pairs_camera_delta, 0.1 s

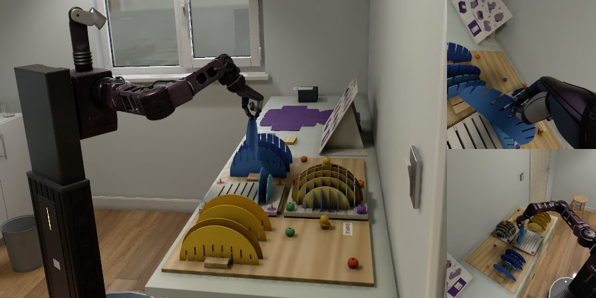R 98 -102 1692, 6 96 26, 99 -9 12, 0, tips 18 33 103, 18 44 104, 5 33 54, -8 32 49, -18 32 46. Base. Camera 683, -6 -95 -30

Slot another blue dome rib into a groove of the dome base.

position x=-9 y=+20 z=-48 rotation rx=+0.2 ry=+12.9 rz=+3.9 thumb thumb_x=+0 thumb_y=+8 thumb_z=-3 index index_x=-1 index_y=-7 index_z=-3 middle middle_x=+0 middle_y=+0 middle_z=+0 ring ring_x=+0 ring_y=+0 ring_z=+0 little little_x=+0 little_y=+0 little_z=+0 | base forward=+0 left=+0 turn_left=+0.0
